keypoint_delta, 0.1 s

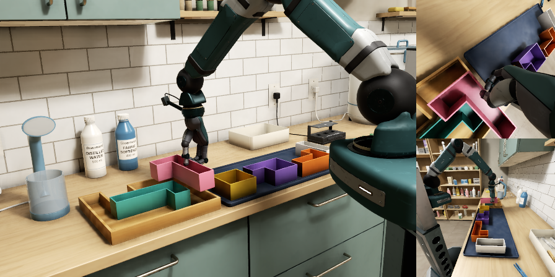R -79 339 1045, -41 80 -43, 62 59 52, 0, tips 19 52 118, 23 62 102, 5 64 108. Base. Camera 441, -1 25 97, 100 4 0

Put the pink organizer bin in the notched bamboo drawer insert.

R500512500500500499500500499t501514492i500499500m500499500 B500500500
